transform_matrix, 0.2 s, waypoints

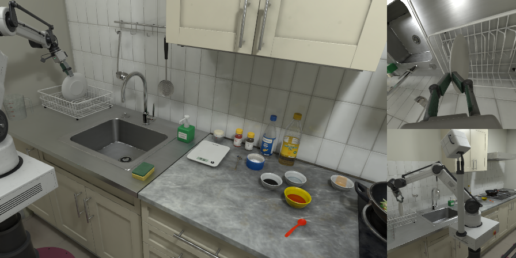R 729 392 1129, 23 -35 -91, 16 93 -31, 4. Base. Camera -351 -1033 1571, 81 39 -44, 46 -89 6
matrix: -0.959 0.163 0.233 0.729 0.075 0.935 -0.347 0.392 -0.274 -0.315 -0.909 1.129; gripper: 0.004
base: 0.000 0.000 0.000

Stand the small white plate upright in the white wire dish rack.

matrix: -0.960 0.162 0.229 0.729 0.061 0.917 -0.394 0.405 -0.274 -0.365 -0.890 1.100; gripper: 0.000
